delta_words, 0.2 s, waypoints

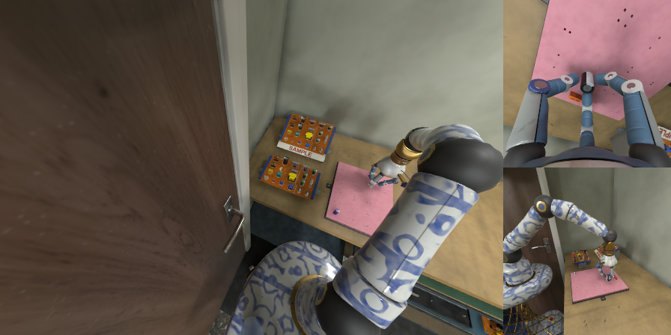R 531 643 394, -1 100 -1, -90 0 44, 29, tips 0 -22 146, 19 11 147, -19 11 147. Base. Camera 678, 0 81 59, 100 0 0

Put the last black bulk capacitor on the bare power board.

R right 0 close 10t500504500i496497500m505497500 B500500500
